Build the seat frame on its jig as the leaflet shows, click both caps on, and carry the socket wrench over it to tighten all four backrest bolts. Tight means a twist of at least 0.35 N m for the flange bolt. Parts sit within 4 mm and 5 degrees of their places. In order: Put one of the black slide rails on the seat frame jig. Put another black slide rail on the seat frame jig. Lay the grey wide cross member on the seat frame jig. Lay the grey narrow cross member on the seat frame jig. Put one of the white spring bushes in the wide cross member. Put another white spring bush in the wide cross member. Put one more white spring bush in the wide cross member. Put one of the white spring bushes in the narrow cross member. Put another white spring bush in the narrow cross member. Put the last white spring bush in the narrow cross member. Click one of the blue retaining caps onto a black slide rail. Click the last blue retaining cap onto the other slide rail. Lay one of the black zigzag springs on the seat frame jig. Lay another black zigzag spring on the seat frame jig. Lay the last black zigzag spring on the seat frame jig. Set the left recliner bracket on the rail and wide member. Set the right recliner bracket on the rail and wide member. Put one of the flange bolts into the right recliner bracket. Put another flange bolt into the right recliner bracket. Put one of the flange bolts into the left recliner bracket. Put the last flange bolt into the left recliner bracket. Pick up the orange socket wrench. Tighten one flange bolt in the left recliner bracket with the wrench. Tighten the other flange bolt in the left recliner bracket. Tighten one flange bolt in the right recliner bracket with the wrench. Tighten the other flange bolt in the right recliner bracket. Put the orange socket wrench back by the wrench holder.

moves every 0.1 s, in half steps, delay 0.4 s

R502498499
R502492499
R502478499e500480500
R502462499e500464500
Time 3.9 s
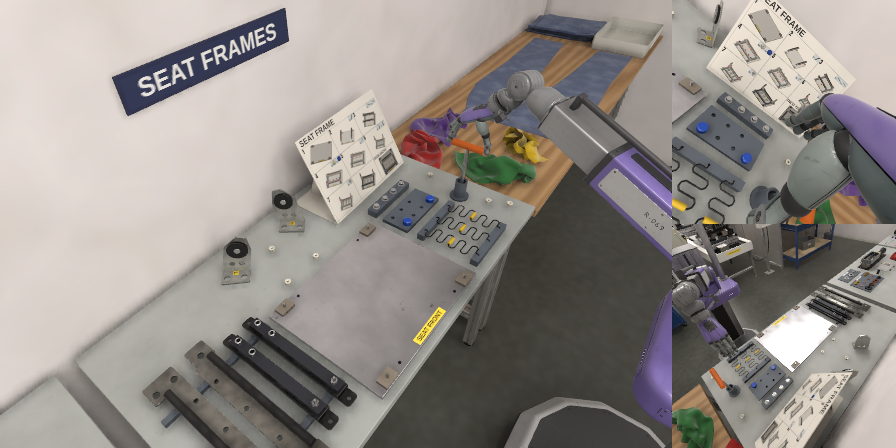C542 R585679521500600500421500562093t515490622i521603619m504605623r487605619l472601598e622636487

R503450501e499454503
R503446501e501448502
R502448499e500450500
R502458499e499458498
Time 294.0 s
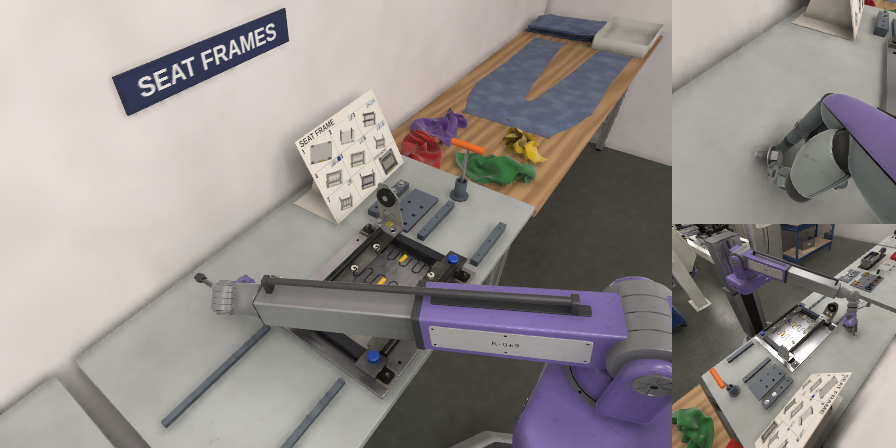C542 R419746443455588518554510584000t515537621i516566623m506535582r492531573l482531566e453696401

Rt500499501i500498500m500502503r499500503l500501504
Rt500502501i500495499
Ri500495499
Rt500499500i499501500
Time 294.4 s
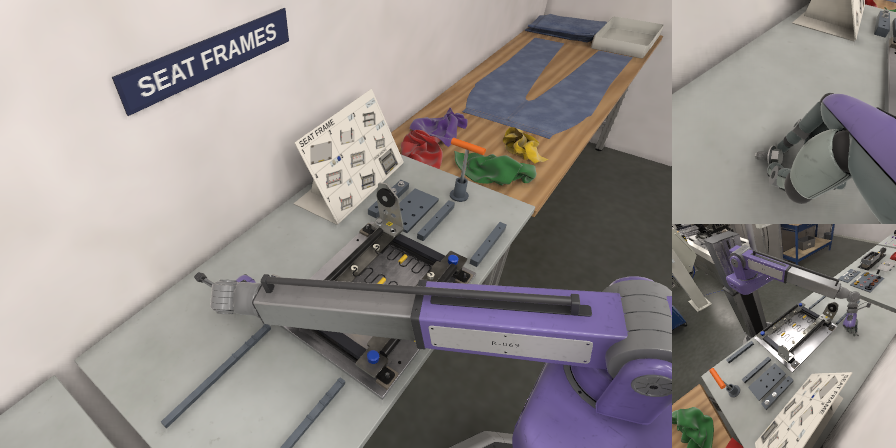C542 R419747443455588518553510584000t515536621i516566623m506534584r492531575l482531567e452696402

Rt501504498i500497500m500500499r500500499
Rt501508497i501494499m500498496r500499496l501500497
Rt501507498l502499496
Ri501493499m500498496r500499496
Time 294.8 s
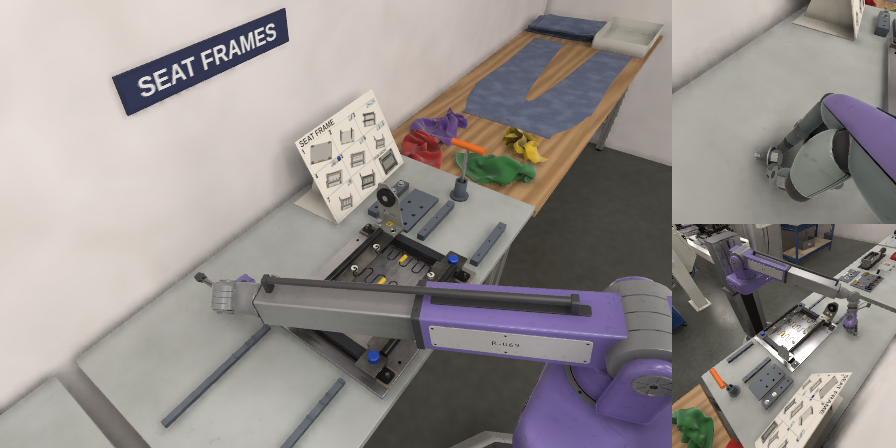C542 R419747443455588518554510584000t515535622i516564622m506536586r491531578l482532569e452696402

R503488501i501493499m500498496r500499496l502499496
R503470501t501507498m500499496r500499496l501499496
R503466501i501493499m500499496r500499496
R502478499t501508497m500499496r500499496l501500497
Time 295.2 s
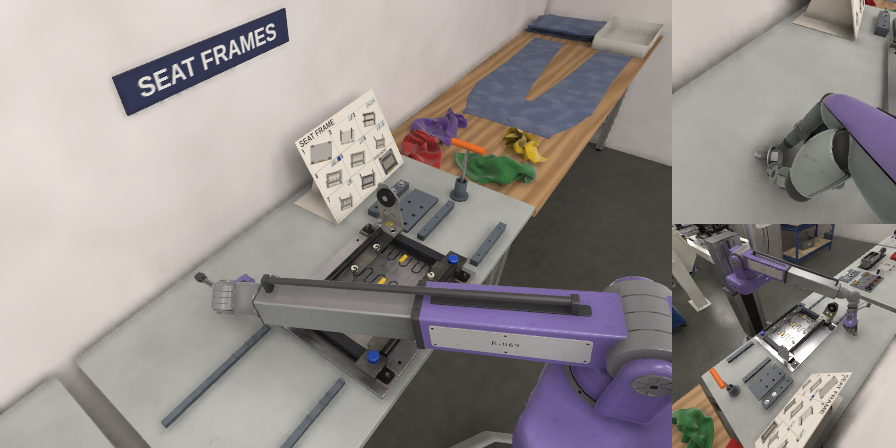C542 R419747443455588518554510584000t515536622i516564622m506535584r491531577l482532568e452696402

Rm500499496r500499496
hold
R503498501m500500497r500499496l500501499
R505494502500498500500
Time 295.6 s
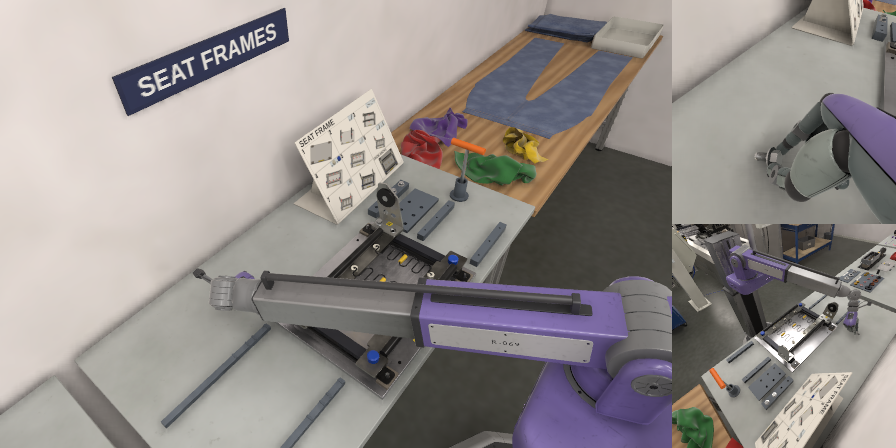C542 R419743443455588518554510584000t515536622i516562622m507533579r491530572l483530563e453693402

R515474510499494498500
R529452520496488493500
R555438538493476483500
R575438550493466474500
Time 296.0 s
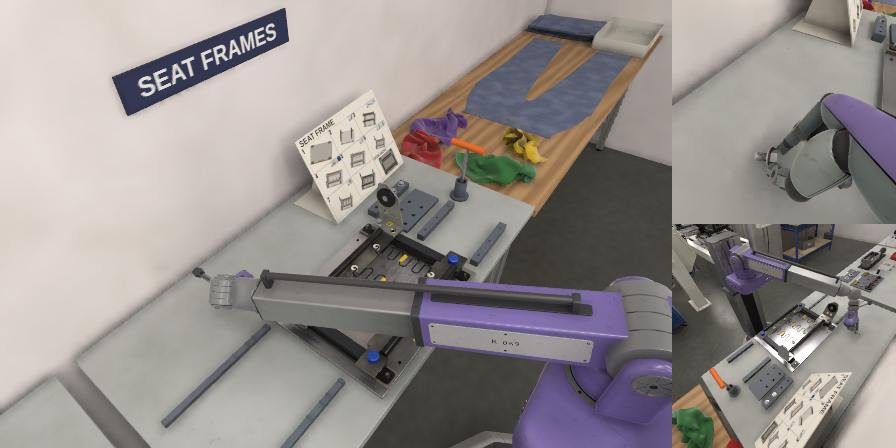C542 R418742443455588518554510584000t515536622i516562622m507533575r492529569l484530560e452692402

R592444555493458470500
R595452553492454468500
R597460547492454465500
R596466541494454464500
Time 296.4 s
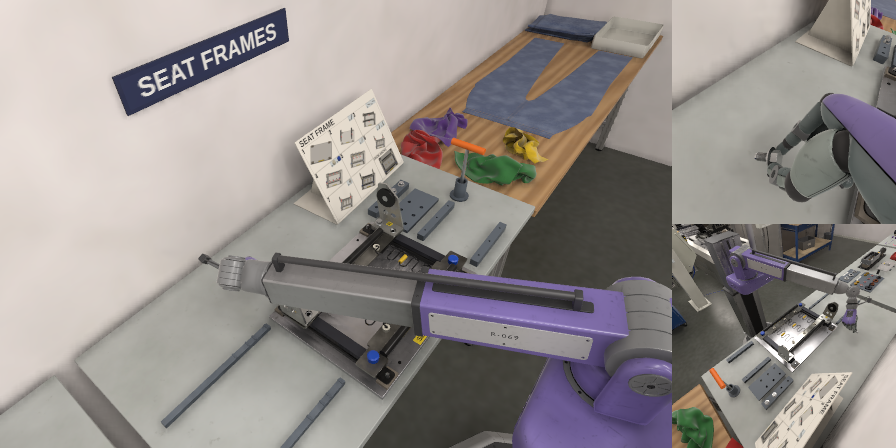C542 R426733448461591510544508590000t515536622i516562622m507533574r492528568l483531559e458684407

R597470536495454466500
R599472535497454465500
R602478536501454465500
R601482534504454466500
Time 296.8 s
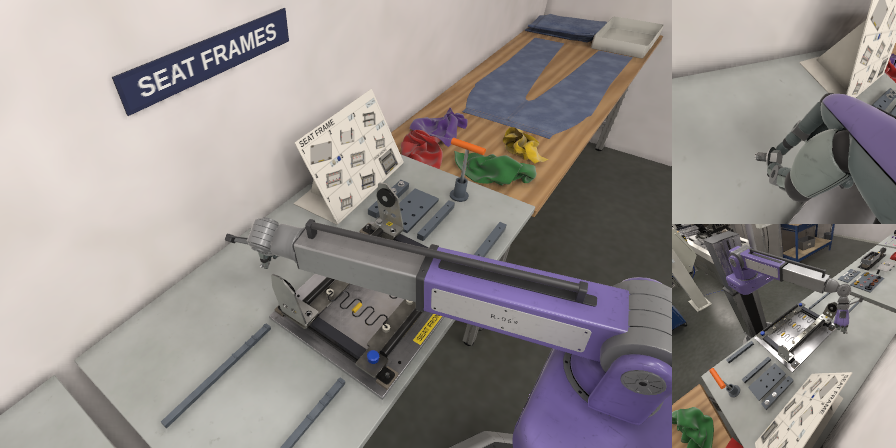C542 R446725458482598496515507599000t515536622i516562622m507533574r492528568l483531559e475673420

R603486535508452468500
R609488536512452468500
R610492538516454471500
R612496539519454472500
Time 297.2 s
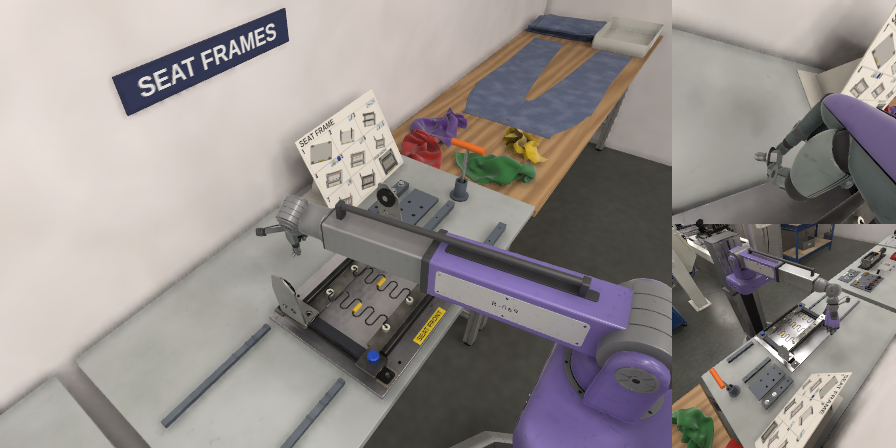C542 R464720464505600493488508599000t515536622i516562622m507533574r492528568l483531559e490667428

R613500540521454475500
R613502540522456479500
R614504542524456482500
R614506542525456484500
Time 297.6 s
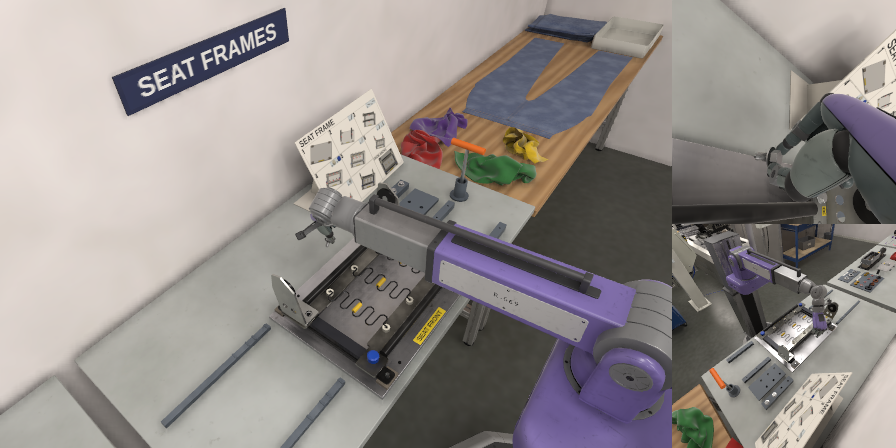C542 R489718473529595509454506589000t515536622i516562622m507533574r492528568l483531559e508666431

R610510542525460487500
R602518540524466489500
R582524537517474493500
R558528530511484496500
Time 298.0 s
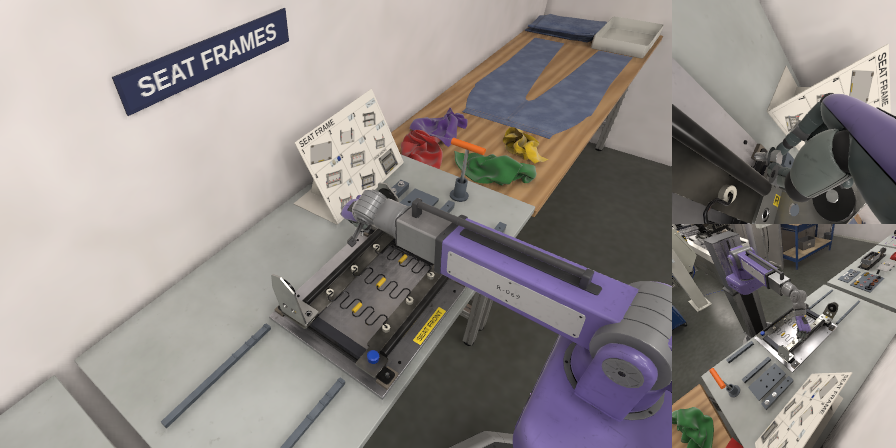C542 R509719481536588530432502573000t515536622i516562622m507533574r492528568l483531559e531670431

R528520519
R510508506
hold
hold
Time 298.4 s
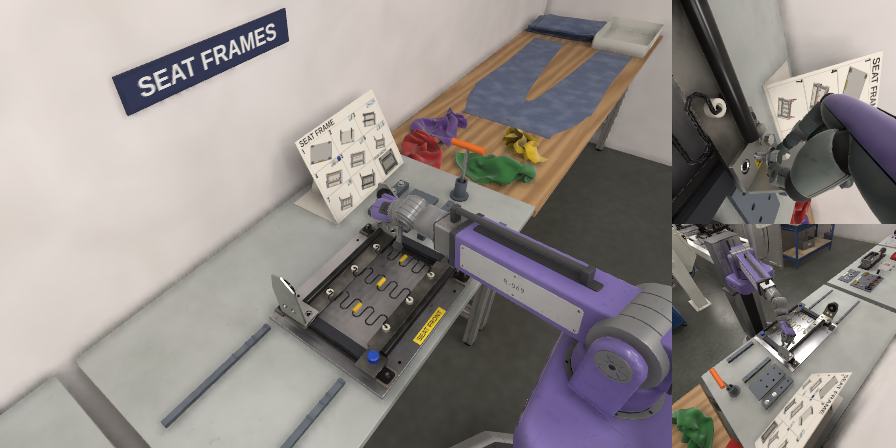C542 R529722490532579552416498554000t515536622i516562622m507533574r492528568l483531559e553676432

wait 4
R500502500499500503500
R500506500
hold
hold
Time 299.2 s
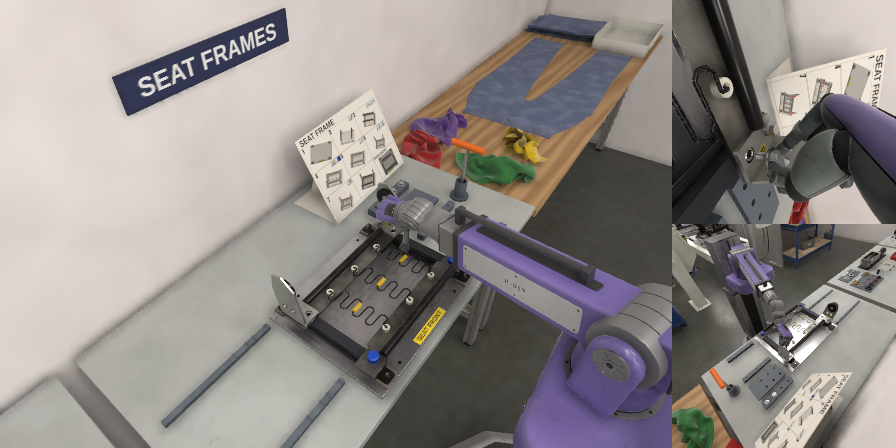C542 R532724493531578555414498552000t515536622i516562622m507533574r492528568l483531559e557679434

hold
R502500499
R502504499
R502508499501500502500
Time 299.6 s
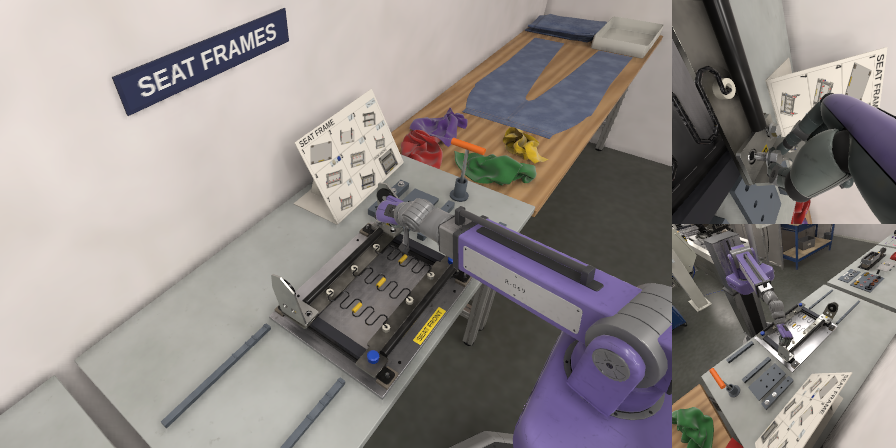C542 R532725493530578554414497552000t515536622i516562622m507533574r492528568l483531559e557680434

R500510500
R500508500
R502508499
R502508499
R502510499
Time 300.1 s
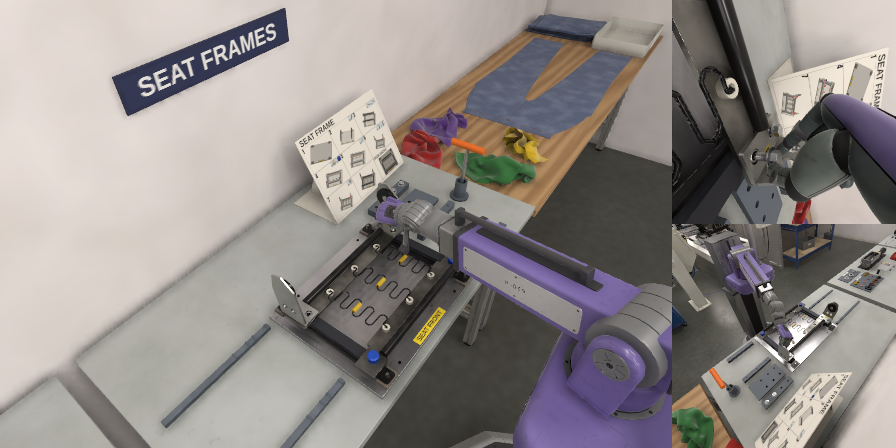C542 R532726493530578554414497552000t515536622i516562622m507533574r492528568l483531559e557681434

R502508499t502508498m500500499r500501498l501500500
R502508499
R502506499
hold
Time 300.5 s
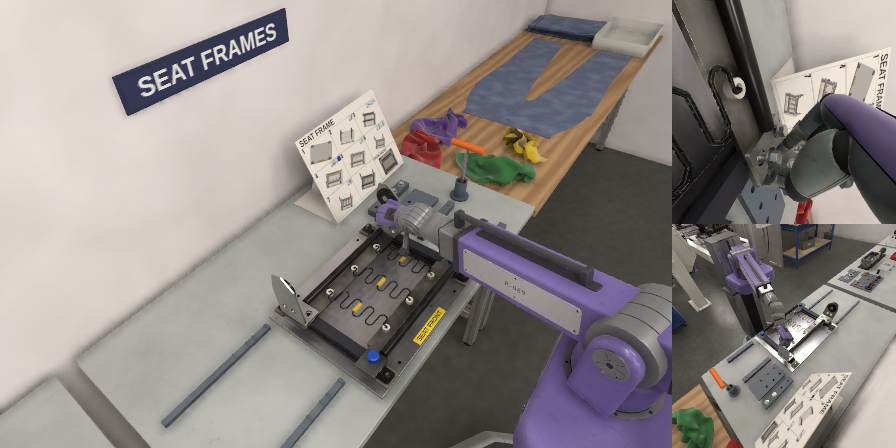C542 R532728493529578555414496552000t515536622i516562622m507533574r492528568l483531559e557682434

R502498499t502508497r500500497
hold
hold
hold
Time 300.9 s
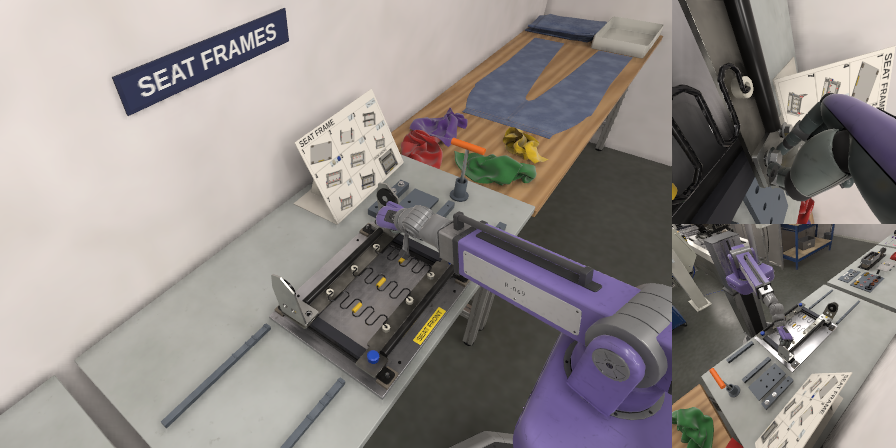C542 R532730493530578555414496552000t515536622i516562622m507533573r492529567l483531559e557684434

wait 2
R500496500t502507498i501494499
R500494500t501503499i500497499r500500499
Rt499500500i500501500r500500501l500500501
R502494499t499500500r499500500l499500500
R502488499t500500499i500501500r500500499l500500499
R502484499t500499499i500501500r500500499l501500500
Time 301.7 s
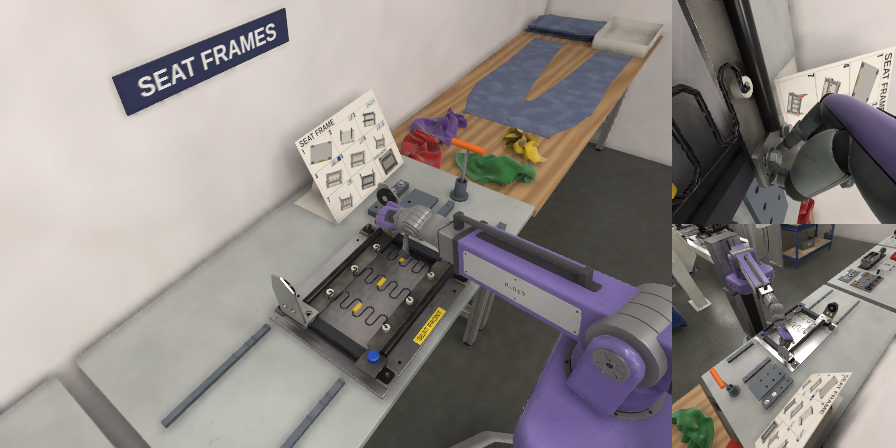C542 R532730493530578555414496552000t516536622i516562622m507533573r492529566l483531558e557684434

R502488499t500497499i499502500m500500501r501500500l501500501
Rt500493500i499506500m500501507r500501505l500500506
Rt500493500m500502506r499501506
Ri500503500m500502506l500499506
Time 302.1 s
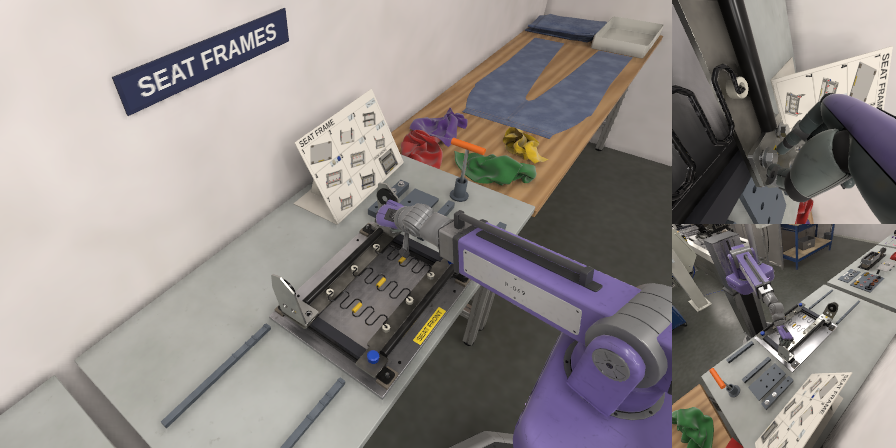C542 R532729493529578555414496552000t515535622i516564622m507533573r492529567l482531558e557683434

Rm500502505r499501503l500501507
R489490504498500501500t500500501m500502508r500502506l499502508
R469474510i500499500
R440468524494502501500t500501500i500502500r500501503
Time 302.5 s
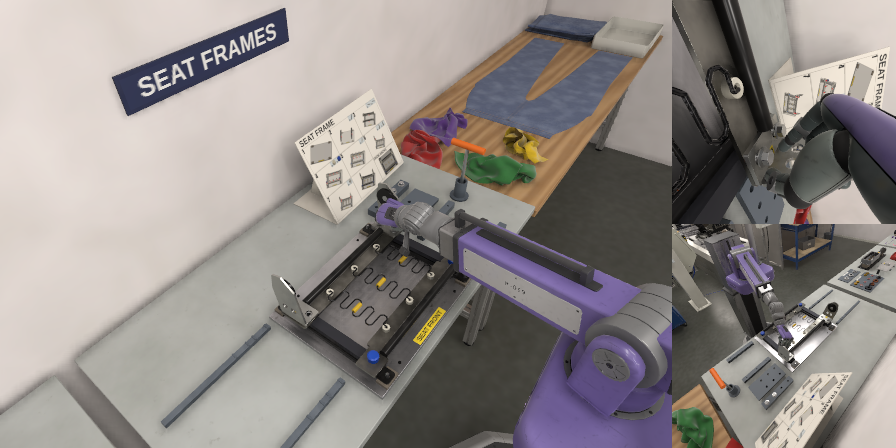C542 R532728493529578555414496552006t515529621i515568623m507534578r492529570l483531562e557682434

R411476542488504500500t500506499i500497500m500499499r500500498l501500500
R400486566482510501500t500501500i500502501m499500500r499500500l501500500
R401496591475518505500t500499500i500498500
R434502609466530509500r500500501
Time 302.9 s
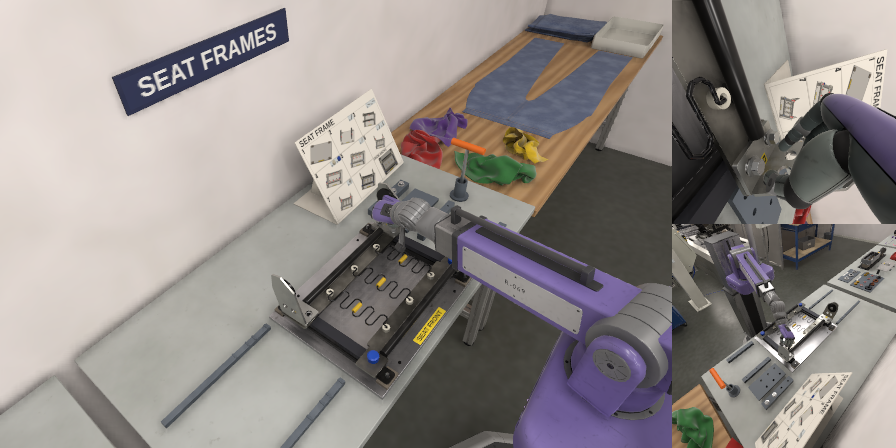C542 R528724494529579554415496552010t515528622i515568623m507536586r492531578l482532570e555680435

R478508622459542513500m500500501
R522510620459548520500
R552512615464548529500
R574512606470546537500
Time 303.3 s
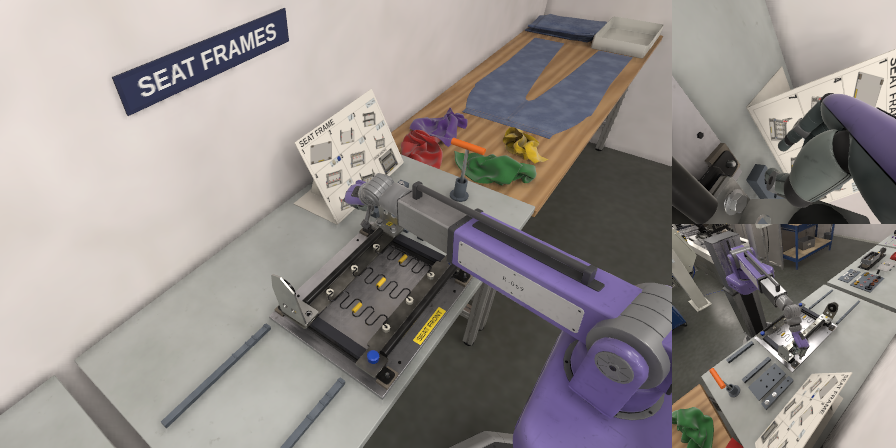C542 R511723505532585542419502558008t515530622i515569623m506536586r491531578l482532570e535674452

R593514595478544546500
R607516583486538553500
R612520571493532554500
R596526555499524544500
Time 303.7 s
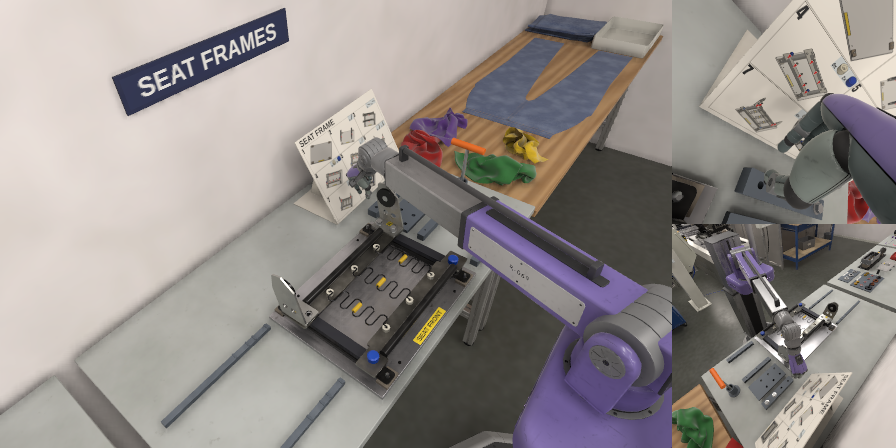C542 R511726529527596506439513579008t515528622i515567623m506536587r491532578l482532570e531671485

R570534537503516530500
R541526521502508517500
R517514507
hold
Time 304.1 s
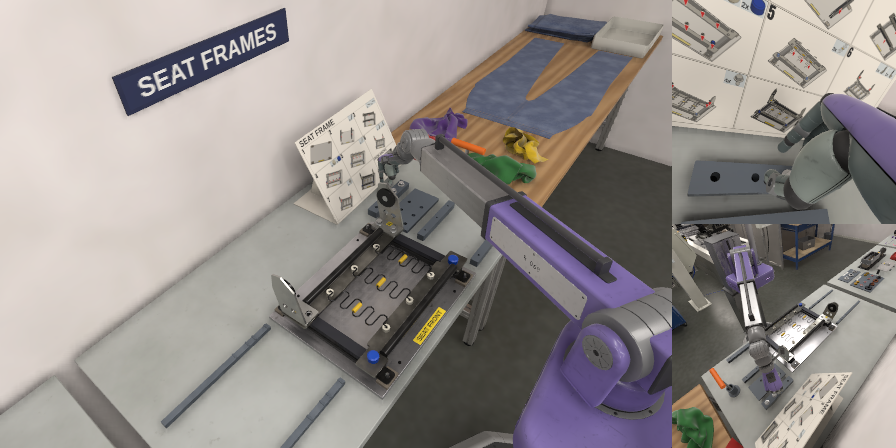C542 R532730547488599490461505592009t515528622i515567623m506536587r491532578l482532570e558676504

hold
hold
hold
hold
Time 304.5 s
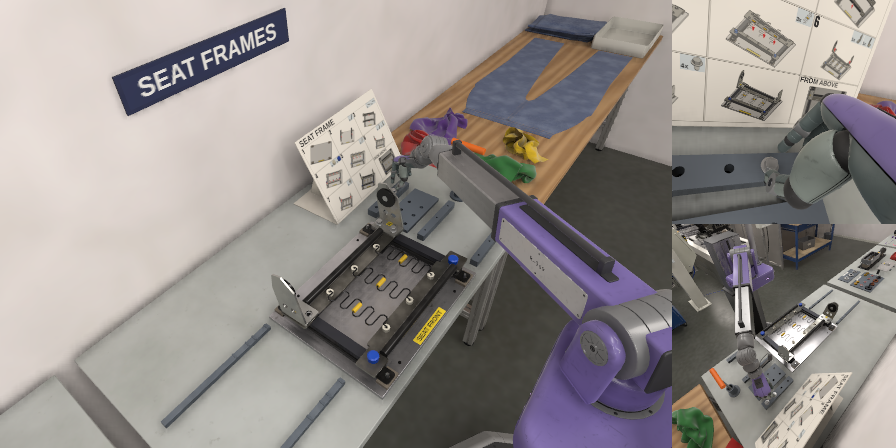C542 R539735551477597492466500594009t515528622i515567623m506536587r491532578l482532570e571683507

hold
hold
R501496497
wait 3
R498516505500498500500
R497534511500496500500
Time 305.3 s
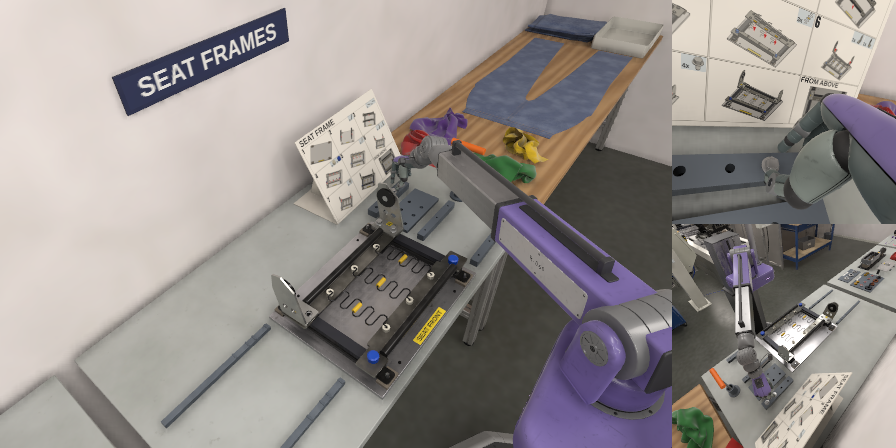C542 R539735551477597492466500594009t515528622i515567623m506536587r491532578l482532570e571683507

R499536510500496500500
R499524503
R499510498
R501502497
hold
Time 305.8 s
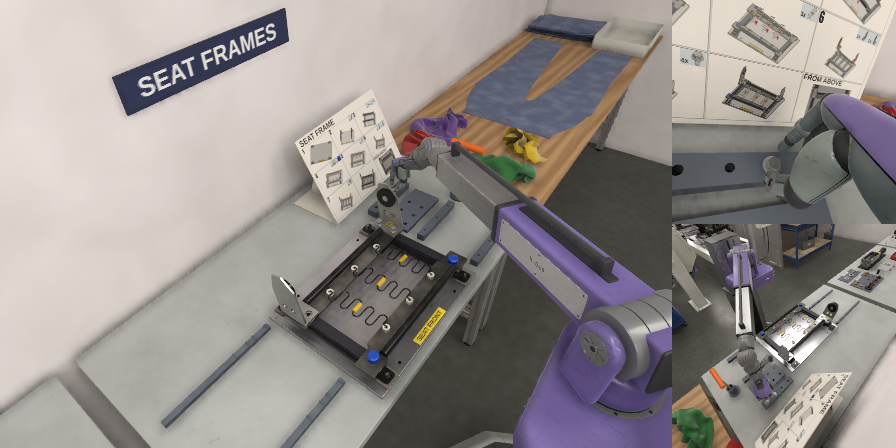C542 R539737552478597492465500594009t515528622i515567623m506536587r491532578l482532570e570686508

hold
hold
Rt500503500i500499500
Rt500505500i500498500
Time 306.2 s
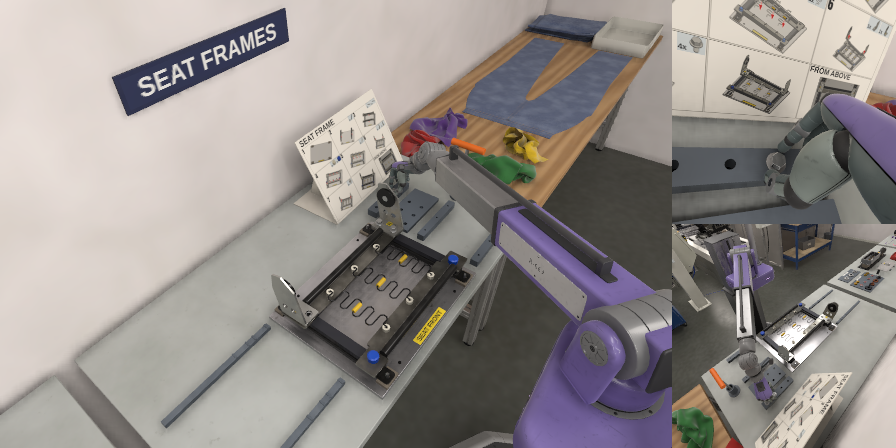C542 R539742553478597491464500593009t515528622i515567623m506536587r491532578l482532570e570689509

Ri500497500
Rt500505500i500497500
Rt500505500i501496500
Rt500505500i501495499
Rt500506499i501495499
Rt500507499i499500500
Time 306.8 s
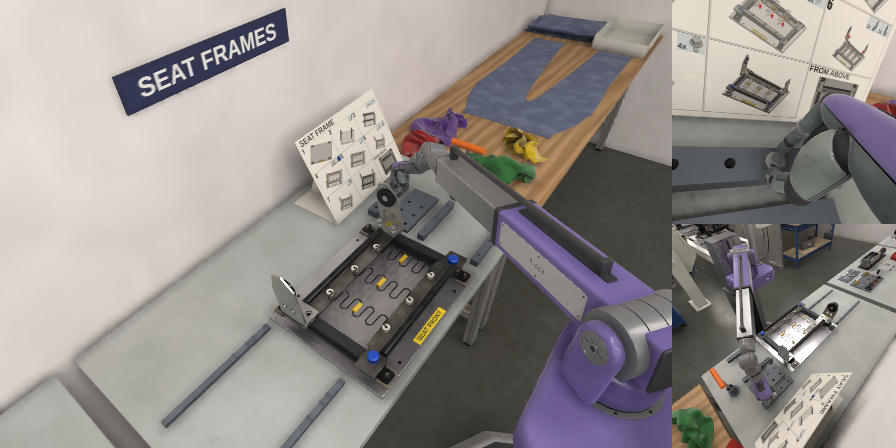C542 R539742553478597491464500593005t515531622i515565623m506536587r491532578l482532570e571689509

Rt500507499i499506501
Rt500504499i499505501
Rt501510497i501496499m500500498r500499498l501500499
Rt501512496i501492499m500498496r500499496l501499496
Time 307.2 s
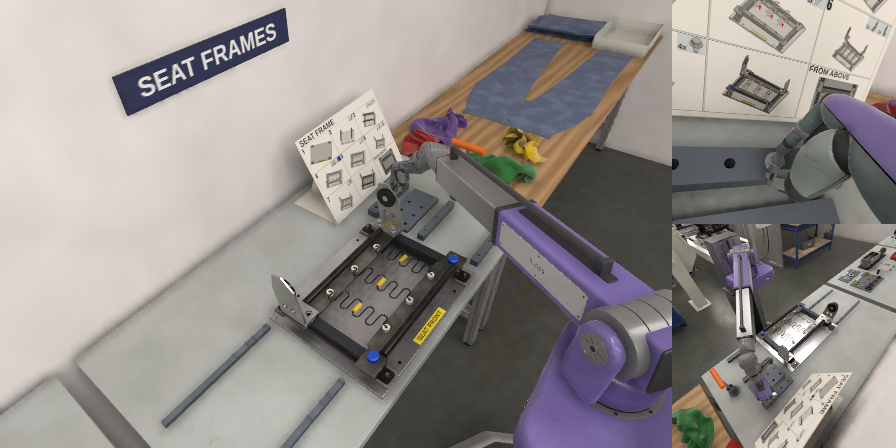C542 R539741553478597491464500593001t515532623i516561622m506536587r491532578l482532570e571689509

Rl502499496
Ri501493499m501498496r500499496l502499496
Rm501498496r500499496l501499496
Rm501498496r500499496l501499496
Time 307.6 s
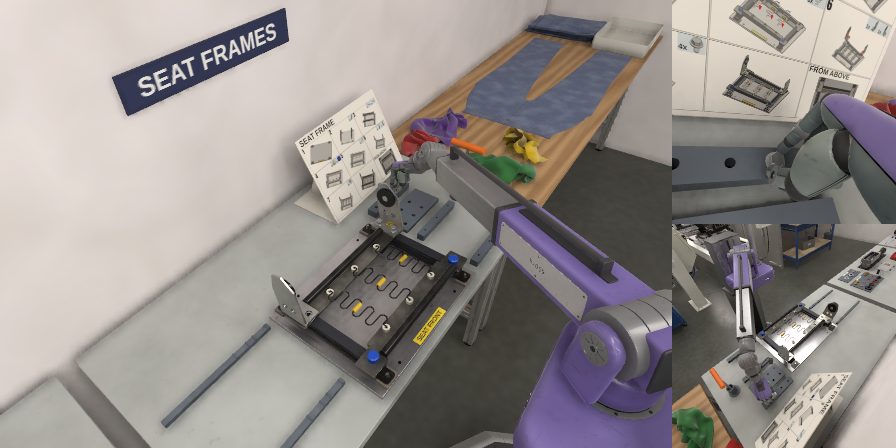C542 R539741553478597491464500593000t515536622i516564622m506536586r492531578l482532570e571689509

Rm500499496r500499496
Rm500499496r500499496l501500498
Rm500499496r500499496l500501498
Rt500506498i500495499l500500499
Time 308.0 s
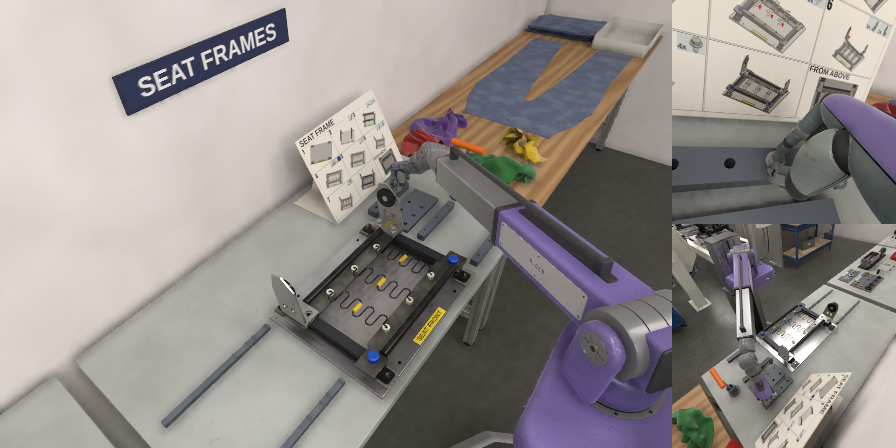C542 R539741553478597491464500593000t515537622i516563622m507534582r492530573l483530564e570689509

Rt500502500i500498500m500500501r500500501l500500501
Rt500499500i500501500m500501502l500500501
hold
Rt500499500i500501500l500500501
Rt500499500i500501500m500500501
Rt500496500i500503500
Rt500495500i500504500
Rt500494500i500503500
Ri500501500
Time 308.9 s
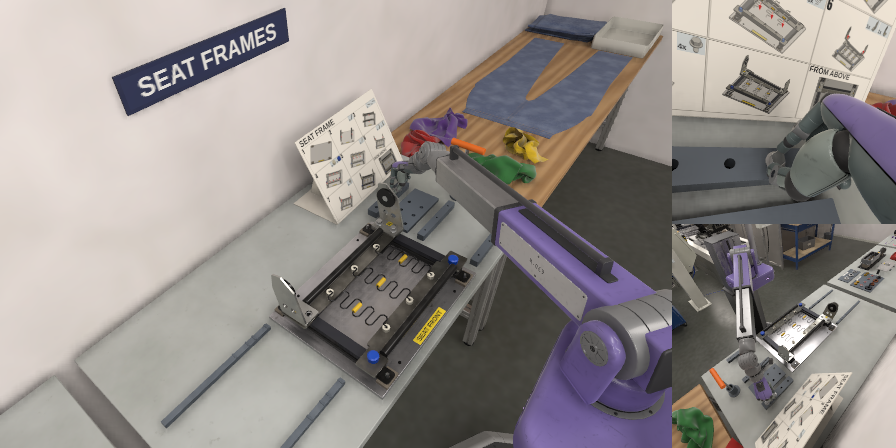C542 R539741553478597491464500593000t515536622i516565623m507533579r492529571l483530561e570689509

Rt500496500i500498500
R500500500494500497500
R498500501488500495500t500499501
R498500501491500496500t500501500r500500501
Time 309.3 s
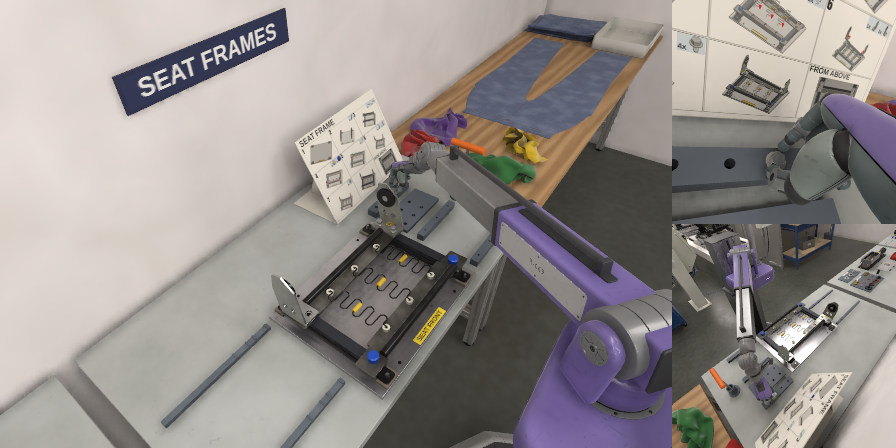C542 R539742553478597491464500593003t515532622i516568623m507533579r492529571l483530562e570689509

R500500500t500502500
hold
hold
Rt500503500i500497500m499503507r499502506l499502509
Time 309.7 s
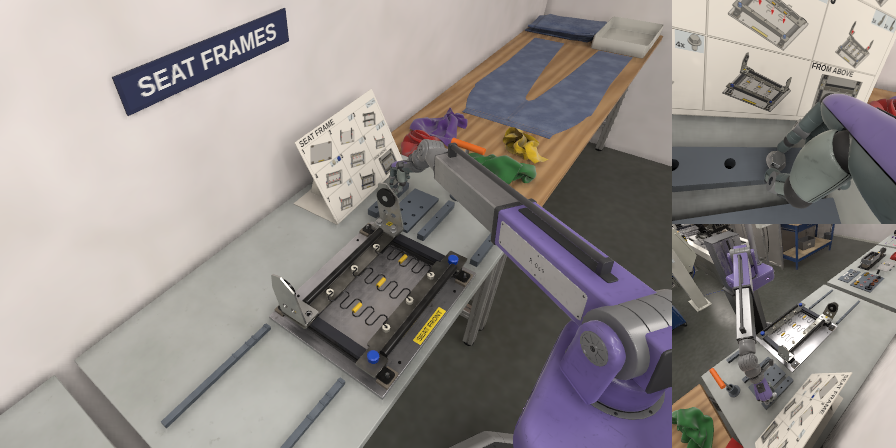C542 R539742553480597486464505593005t515529622i516566623m507533579r492529571l483530562e570688511

Rt500505500i500496499
hold
Rt499504500r500501501
Rt500500499i500504501
Rt500504498i500499500m500500499r500500497l501500499
